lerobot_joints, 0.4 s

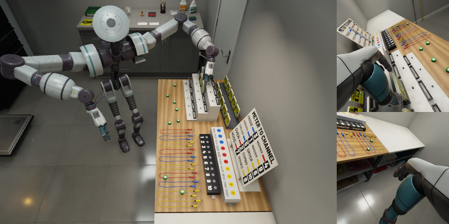R joints -4 115 22 135 64 -52 72, 579 -308 1097, 0 0 -100, 100 0 0, 119, tips 21 -14 152, 30 130 154, 6 130 155. L joints 82 110 -70 108 127 -51 -40, 467 606 1069, -5 -13 -99, -87 49 -2, 50, tips 21 -10 153, 21 -105 154, 9 -56 78. Torso joints 485. Base. Camera 1521 -386 2194, -58 35 -73, 51 86 1
{"right_j1.pos": -4.3, "right_j2.pos": 114.9, "right_j3.pos": 21.7, "right_j4.pos": 134.7, "right_j5.pos": 63.7, "right_j6.pos": -51.9, "right_j7.pos": 72.1, "right_grip.pos": 100, "right_thumb_x.pos": 21.3, "right_thumb_y.pos": -13.6, "right_thumb_z.pos": 151.9, "right_index_x.pos": 30.0, "right_index_y.pos": 129.6, "right_index_z.pos": 153.6, "right_middle_x.pos": 5.7, "right_middle_y.pos": 130.2, "right_middle_z.pos": 154.5, "left_j1.pos": 82.3, "left_j2.pos": 109.6, "left_j3.pos": -70.1, "left_j4.pos": 108.4, "left_j5.pos": 127.2, "left_j6.pos": -51.1, "left_j7.pos": -40.2, "left_grip.pos": 42, "left_thumb_x.pos": 21.1, "left_thumb_y.pos": -10.3, "left_thumb_z.pos": 153.3, "left_index_x.pos": 21.0, "left_index_y.pos": -105.5, "left_index_z.pos": 154.5, "left_middle_x.pos": 8.7, "left_middle_y.pos": -55.6, "left_middle_z.pos": 78.2, "t1.pos": 484.5, "forward.pos": 0.0, "left.pos": 0.0, "turn_left.pos": 0.0}

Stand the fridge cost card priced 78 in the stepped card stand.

{"right_j1.pos": -4.4, "right_j2.pos": 115.0, "right_j3.pos": 21.8, "right_j4.pos": 134.6, "right_j5.pos": 63.7, "right_j6.pos": -51.9, "right_j7.pos": 72.2, "right_grip.pos": 100, "right_thumb_x.pos": 21.2, "right_thumb_y.pos": -13.5, "right_thumb_z.pos": 151.9, "right_index_x.pos": 30.0, "right_index_y.pos": 129.5, "right_index_z.pos": 153.6, "right_middle_x.pos": 5.7, "right_middle_y.pos": 130.2, "right_middle_z.pos": 154.5, "left_j1.pos": 81.9, "left_j2.pos": 104.2, "left_j3.pos": -65.3, "left_j4.pos": 100.2, "left_j5.pos": 123.3, "left_j6.pos": -54.7, "left_j7.pos": -40.4, "left_grip.pos": 42, "left_thumb_x.pos": 21.1, "left_thumb_y.pos": -10.3, "left_thumb_z.pos": 153.3, "left_index_x.pos": 21.1, "left_index_y.pos": -106.6, "left_index_z.pos": 154.5, "left_middle_x.pos": 8.7, "left_middle_y.pos": -54.9, "left_middle_z.pos": 86.4, "t1.pos": 484.5, "forward.pos": 0.1, "left.pos": 0.0, "turn_left.pos": 0.0}
